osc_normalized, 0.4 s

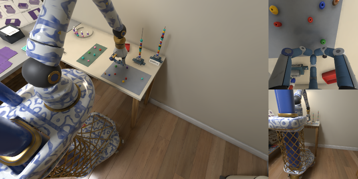R 480 -51 818, 1 0 -100, 57 82 0, 7, tips 0 -11 133, 10 6 132, -10 6 132. Base. Camera -58 -402 1479, 50 21 -84, 47 -88 6

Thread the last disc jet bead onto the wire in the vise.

[0.261, 0.214, -0.034, -0.001, 0.005, 0.153, 0.66, 0.000, -0.015, 0.001, 0.013, 0.010, 0.001, -0.010, 0.005, 0.003, 0.000, 0.000, 0.000]
